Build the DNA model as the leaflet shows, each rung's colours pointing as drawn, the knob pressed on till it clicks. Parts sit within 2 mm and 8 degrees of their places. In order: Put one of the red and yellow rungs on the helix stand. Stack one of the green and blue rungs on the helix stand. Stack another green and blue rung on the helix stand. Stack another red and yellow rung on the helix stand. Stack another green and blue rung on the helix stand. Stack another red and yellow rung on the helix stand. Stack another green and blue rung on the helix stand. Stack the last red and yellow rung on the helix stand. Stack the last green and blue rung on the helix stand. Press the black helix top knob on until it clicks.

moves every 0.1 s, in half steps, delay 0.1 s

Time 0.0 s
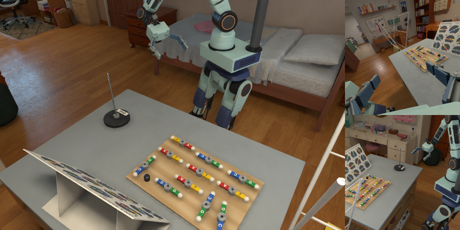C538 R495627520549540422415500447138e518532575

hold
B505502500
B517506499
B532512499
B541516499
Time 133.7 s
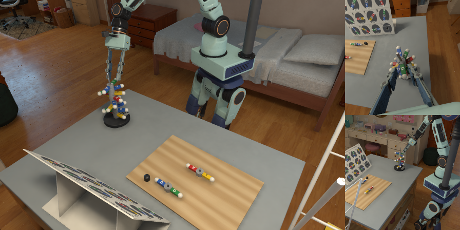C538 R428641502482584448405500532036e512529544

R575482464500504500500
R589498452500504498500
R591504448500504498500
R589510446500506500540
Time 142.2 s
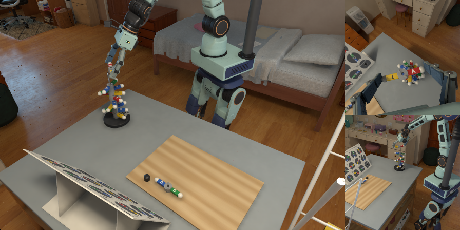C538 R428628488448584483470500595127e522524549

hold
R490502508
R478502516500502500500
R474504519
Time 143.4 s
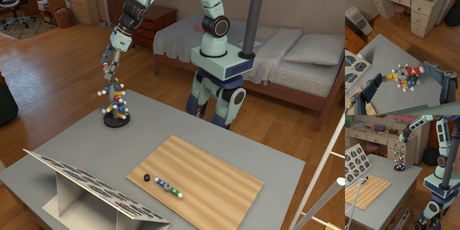C538 R422631492448584484470500596127e518526549

R500516500
R500508500
hold
hold
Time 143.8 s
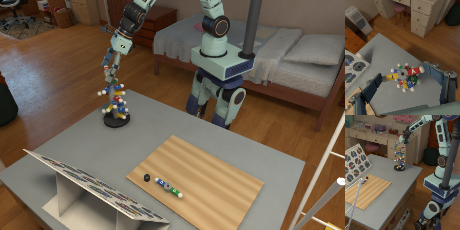C538 R422634492448584484471500596127e516527548

R500516500
R500532500
R500536500
R500532500
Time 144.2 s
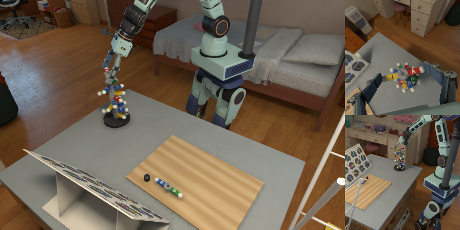C538 R422639492448584484471500596127e514528546

R502528500
R502524500
R500518500
R500514500
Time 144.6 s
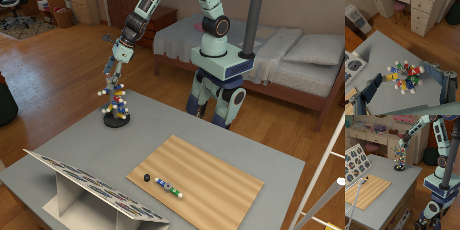C538 R422644492448584484471500596127e513529543

hold
hold
hold
R500502500500500500511
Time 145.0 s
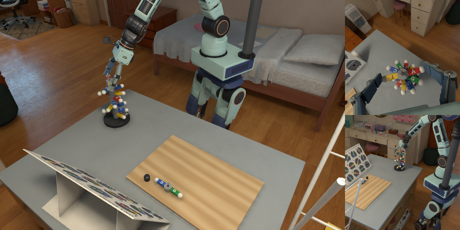C538 R422646492448584484471500596127e513530542

hold
hold
hold
R502496500
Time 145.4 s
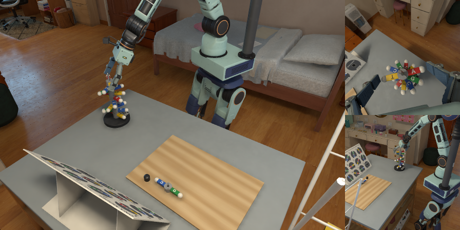C538 R422646492448584484471500596138e512530542

R504480500
R510464500e522486516
R524454494500498500500
R542456477500496500500
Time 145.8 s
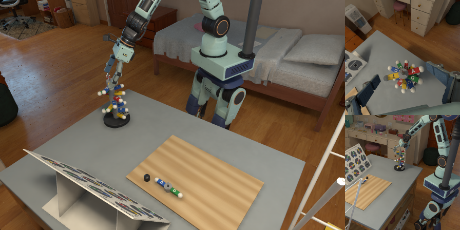C538 R424641492448584484470500596138e517527545

R559472459500496500500
R575490440500494498500
R581506432500492498500
R579512434500490500500
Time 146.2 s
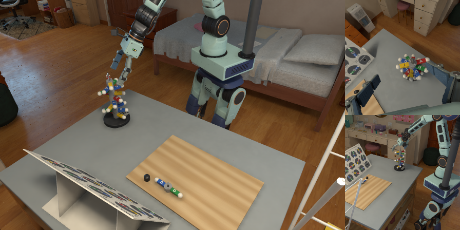C538 R436636484449584482467500594138e523525545

R579516434500488500500
R577518432500488500500
R573522431500486498500
R571526427500484498500
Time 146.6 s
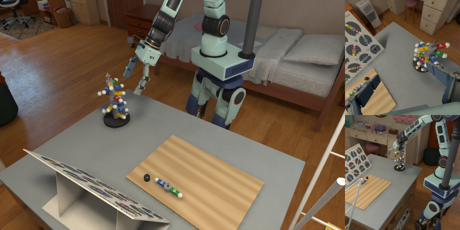C538 R453639470449583478460500591138e528525541

R565530425500484500500
R561534425500484500500
R558536421500482498500
R554538419500480498500
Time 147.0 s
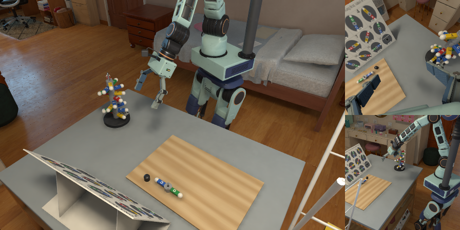C538 R468645453453584473449499586138e528528532

R548540419500482500500
R544544419498482500500
R540546419498482500500e505538438
R536548417498484500500
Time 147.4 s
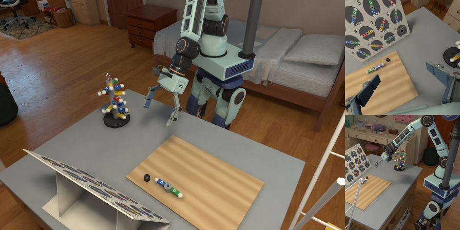C538 R479654436457584467438499578138e527534520

R536550415498484500500
R530552417500486500500
R528552417500488500500
R526552419498490500500
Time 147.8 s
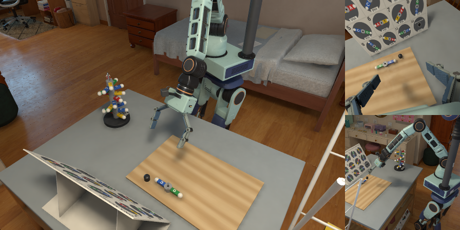C538 R487665418462584463430499571138e527545506

R523550428498492502500
R517546436498492502500
R509542446
R501538458498496500500
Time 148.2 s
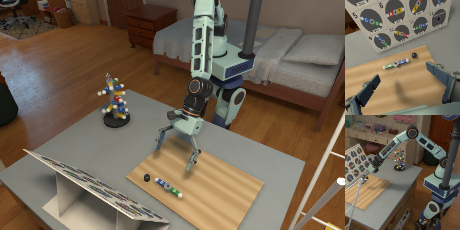C538 R493677402464584460425499567138e525559494

R497532470498496500500
R496524480
R496512488498498500500
R498504496
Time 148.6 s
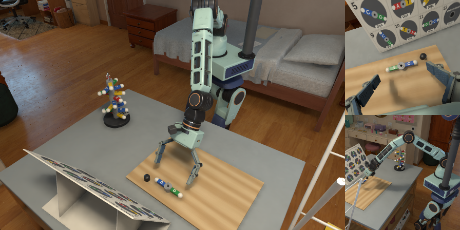C538 R492684394465584459424499565138e524568489

hold
hold
R496510490
R494522482
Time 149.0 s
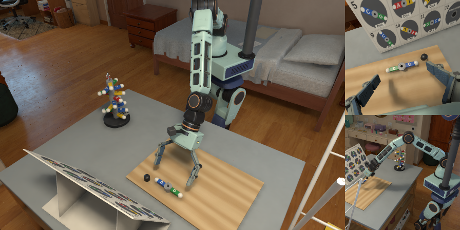C538 R492685394465584459424500565138e524568489

R490532480
R488530482
R488526486
R492524488
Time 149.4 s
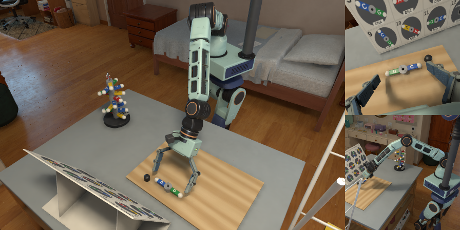C538 R490691389465584459424500565138e521577485

R494520490
R494518492
R494512492
R496510494
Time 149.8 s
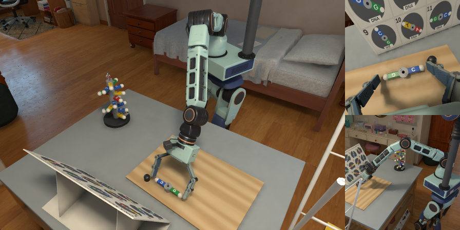C538 R488695388465584459424500565138e521581484

R498504496
hold
R500500500500498500474
R500500500
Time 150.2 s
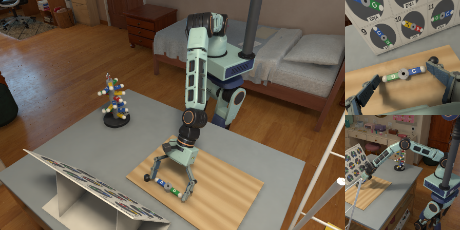C538 R488696387465584459424500565138e520582484

hold
hold
hold
hold
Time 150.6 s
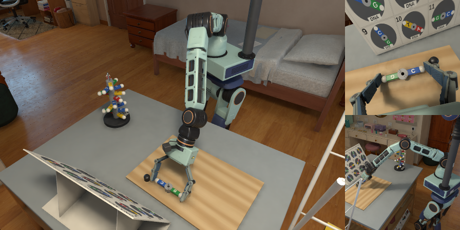C538 R488696387465584458423500564127e520582484

R500498500
R500482500
R498460500
R494436506
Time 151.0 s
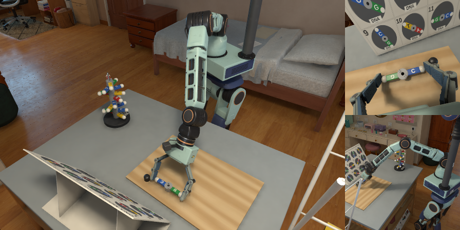C538 R488694387465584458423500564127e520581484

R486424514
R471418529
R455424545e477432546
R445428555
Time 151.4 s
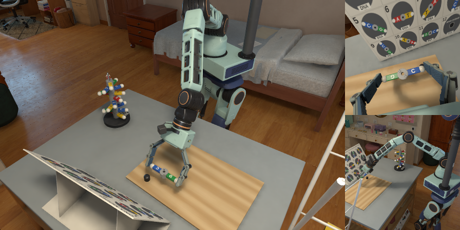C538 R483677391465584458423500564127e517569490

R439436561
R437442565
R437446567
R439446569
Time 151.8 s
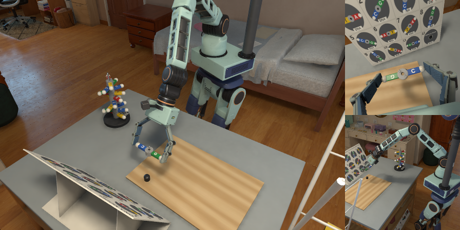C538 R470663405465584458423500564127e510556503

R443448571500498498500
R447448575
R452446579
R460446583502498500500
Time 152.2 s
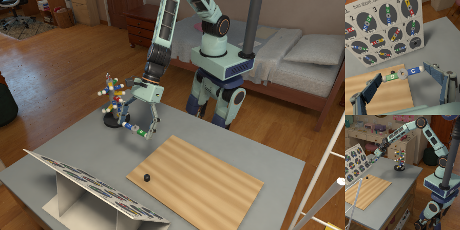C538 R456650423466584457422501563127e503543523

R466446585
R472448587
R476448589
R480450592
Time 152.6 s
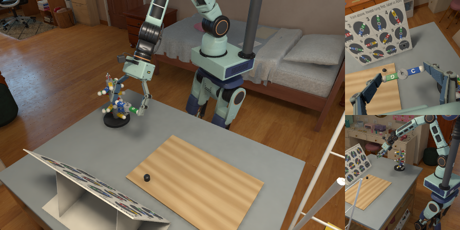C538 R450638442466583457421500562127e504534541

R480452594502498498500
R476460596
R472468597
R468478595e506494580
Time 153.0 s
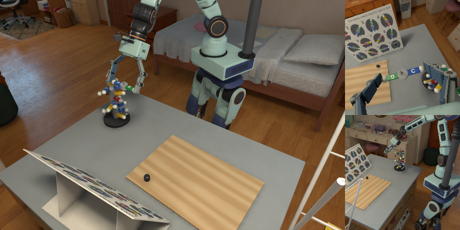C538 R445629463467584457420500561127e508528559

R464486595500498500500e490506588
R462496589e478516588
R462502579500500498500e474524583
R465506565e475528569
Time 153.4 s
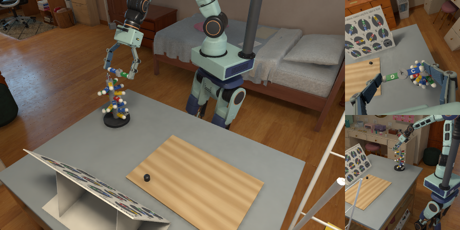C538 R438626480467584456420500560127e506530574

R471508553
R477508540
R483508530
R490504516
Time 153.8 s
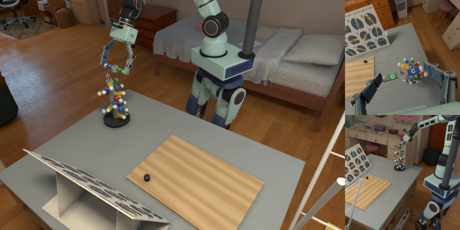C538 R432628491468584456420500560127e503534586

hold
R500500500
hold
R496500500
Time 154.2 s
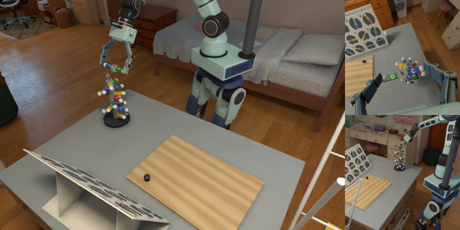C538 R431628492467584456420500560127e502535587

R486502498
R474504497
R468504497500502500500
R470504499
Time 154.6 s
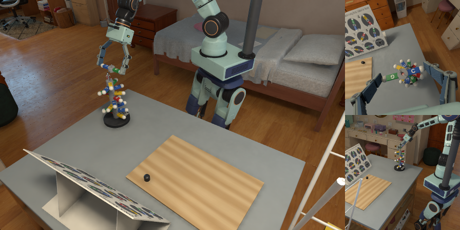C538 R427629492468584456420500560127e500537587

R478506498
R486506498500502502500
R496508498
R500510500
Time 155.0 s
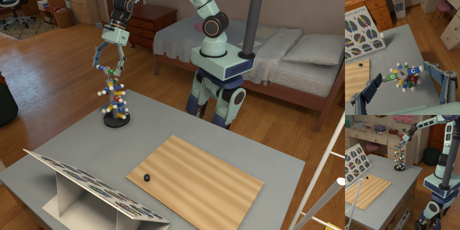C538 R422630491467584457421500561127e496539586

R500512502
R500514500
R502516500
R500516500
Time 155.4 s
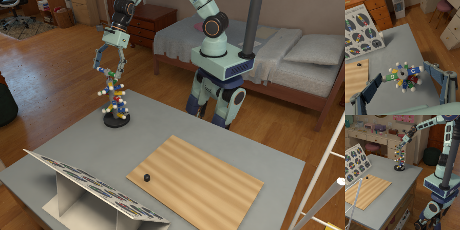C538 R423633491466584457421500561127e495539585

R500510500
hold
hold
R500512500
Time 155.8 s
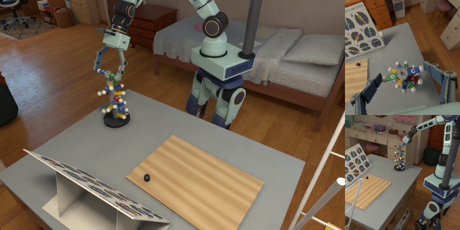C538 R423635491466584457421500561127e495539584

R500524500
R500524500
R500520500
R500516500
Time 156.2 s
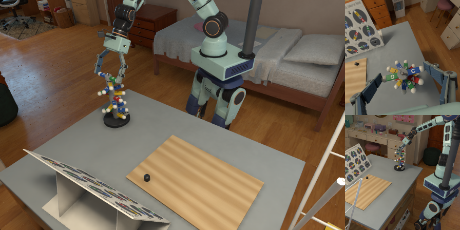C538 R422639491466584457421500561127e494540584

R500512500
R500510500
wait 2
R500504500
R500498500
R500498500500496498500
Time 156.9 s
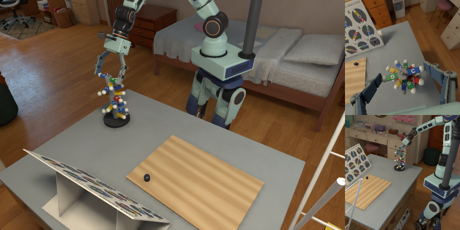C538 R422640491466584457421500561127e493541583

R500498500500494500500
R500498500500494500500
R502502500500494500500
R500508500
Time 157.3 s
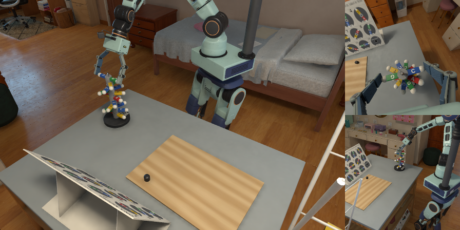C538 R422640491468584456419500559127e492542585

R500512500500498500500
hold
hold
R500504500
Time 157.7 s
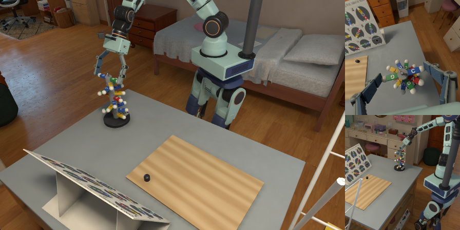C538 R423640491468583455418500557127e491543586

R500500500
R500498500500506498500
R500498500500512500500
R500498500500514500500
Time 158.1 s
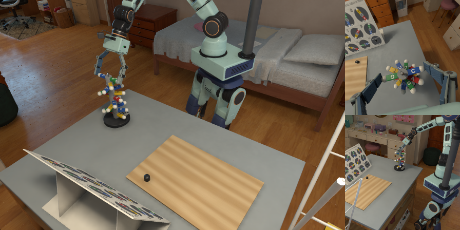C538 R422640491468584456420501559127e492543586

R500498500500512500500
R500504500500508500500
R500512500
hold
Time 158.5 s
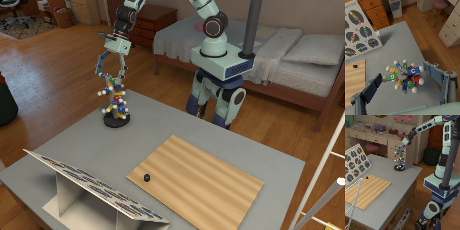C538 R422640491464584459424500565127e494539581

hold
R500504500
R500500500502498500500
R500498500502490500500
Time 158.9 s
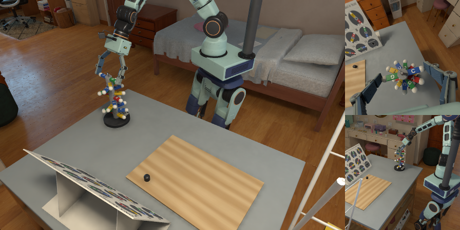C538 R422640491464584459424500565127e495539581

R500498500500484500500
R500500500498480500500
R500502498500480500500
R500506498500488498500
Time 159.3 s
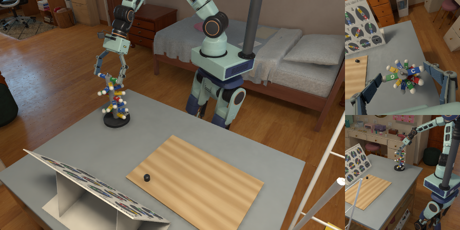C538 R423640491470584455417500555127e491543586

R500512500
R502512500500500500500
hold
R500512500
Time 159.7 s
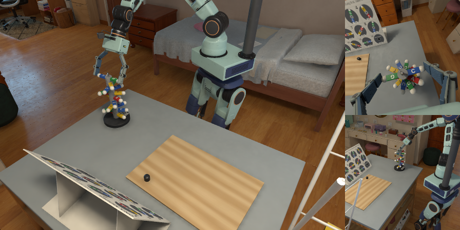C538 R423640491471584453415500552127e489546589

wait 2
R500506500
R500500500500502498500
R500498500500512500500
R500498500500522500500
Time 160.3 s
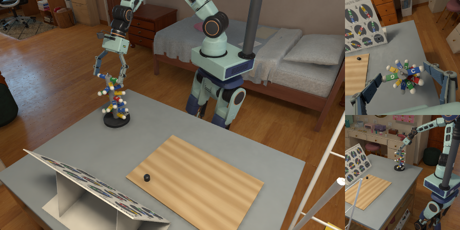C538 R422640491471584454415500553127e489546589

R500496500500526500500
R498498500500526500500
R500504500500516500500
R500510500
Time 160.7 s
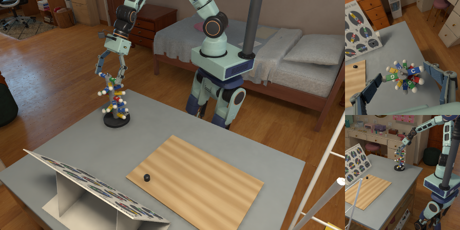C538 R422640491464584459426501567127e495538580

R500510500
R500510500502500500500
hold
hold
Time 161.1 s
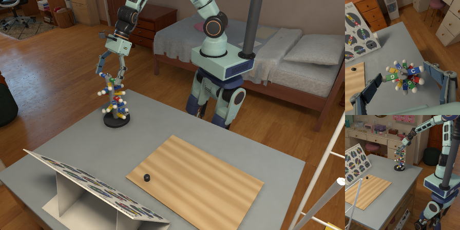C538 R422640491462584461428500569127e496537578

R500506500500494498500
R500502500500488500500
R500502500500484500500
R502502500500482500500
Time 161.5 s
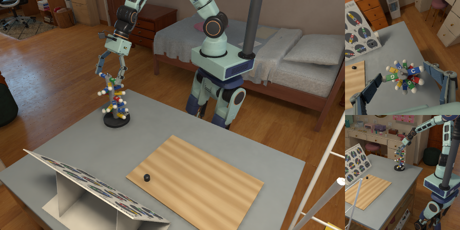C538 R422640491464584459425500566127e495538580

R500502500500488500500
hold
hold
R500502500500500500511
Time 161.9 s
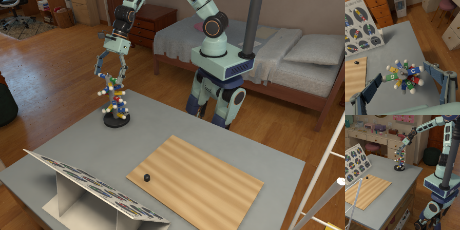C538 R422640491467584456420500559127e492542585

hold
hold
hold
R500496500
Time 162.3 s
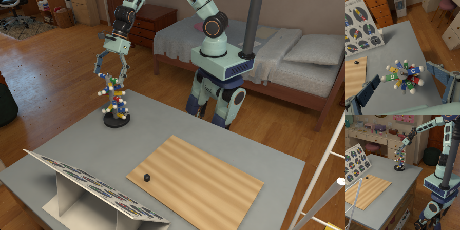C538 R422640491467584456420500559138e492542585

R502480504e510492504
R506462504e518486508
R518448490500498500500e524482504
R527444471
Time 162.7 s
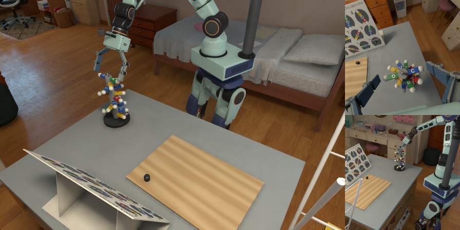C538 R423636492467584456420500559138e494540586

R541456441500496498500
R548472417500492498500
R552486405500490500500
R550496405500490500460
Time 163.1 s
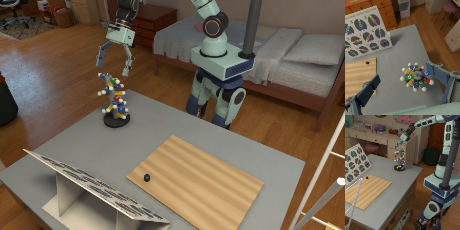C538 R432626480470584455417500556138e498536580

R552508405500488500460
R550524407500488500460
R548536409498486500460
R546546415498484500460
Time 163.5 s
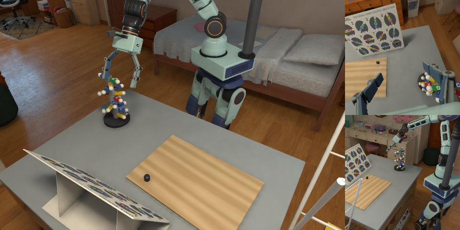C538 R443628460473584453413500549118e495537567

R544556419498482500460
R541564425500484502460
R541572427500484502462
R539574431498484500500
